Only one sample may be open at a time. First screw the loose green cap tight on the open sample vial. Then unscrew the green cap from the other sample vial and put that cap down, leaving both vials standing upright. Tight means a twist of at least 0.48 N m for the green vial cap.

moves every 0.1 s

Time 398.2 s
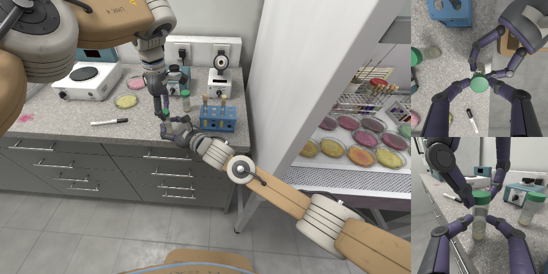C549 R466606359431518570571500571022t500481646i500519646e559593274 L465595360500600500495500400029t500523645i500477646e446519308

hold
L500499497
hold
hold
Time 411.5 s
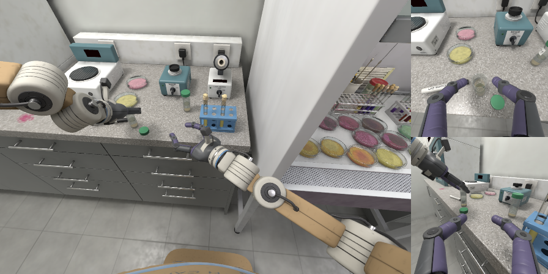C549 R479602346430512570571499571046t500468646i500531647e575601264 L431599367501564577600500499047t500532646i500469647e385525296

hold
Lt500499500
hold
hold
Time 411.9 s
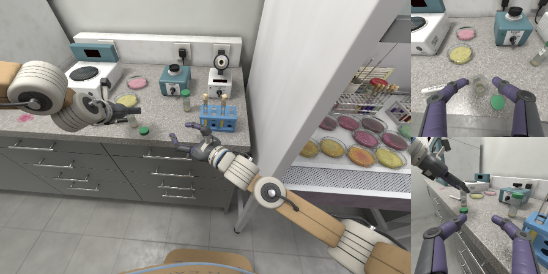C549 R479602346430512570571499571046t500468646i500531647e575601264 L431599367501564577600500499047t500532646i500469647e385525296

L501492496
L501485493
L501474488
L501466485
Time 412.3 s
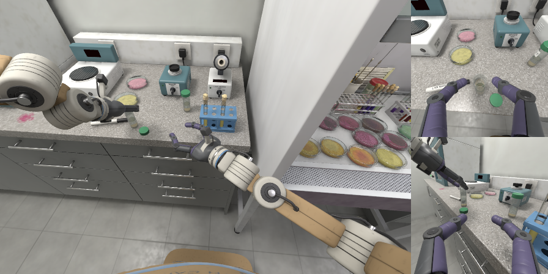C549 R479602346430511570571500571046t500468646i500531647e575601264 L431593364501564577600499499047t500532646i500469647e384522295

L501462484
L501462484e500474490
L501470487e501478492
L501480491
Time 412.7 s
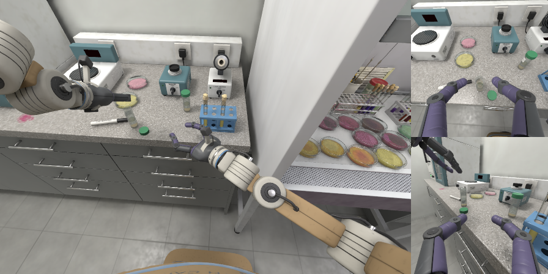C548 R479602346430511570571499571046t500468646i500531647e575601264 L431579359501564577600499499046t500532646i500469647e383512291

L501489495
hold
hold
L501498499
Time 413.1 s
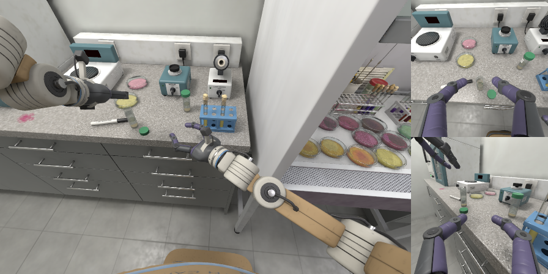C549 R479602346430512570571500571046t500468646i500531647e575601264 L431577358501564577600500499046t500532646i500469647e383511290

hold
hold
hold
hold
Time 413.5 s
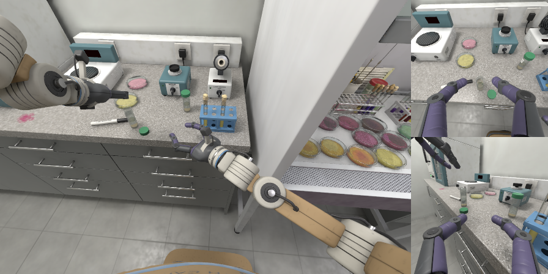C548 R479602346430512570571499571046t500468646i500531647e575601264 L431577358501564577600500499046t500532646i500469647e384511290

hold
hold
hold
hold
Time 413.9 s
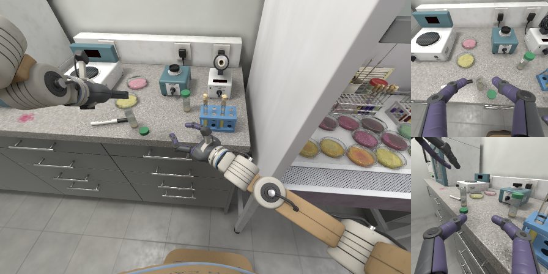C548 R479602346430512570571499571046t500468646i500531647e575601264 L431577358501564577600500499046t500532646i500469647e384511290

hold
hold
hold
hold
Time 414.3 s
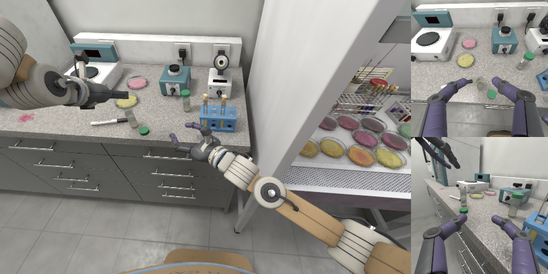C548 R479602346430512570571499571046t500468646i500531647e575601264 L431577358501564577600500499046t500532646i500469647e384511290

done
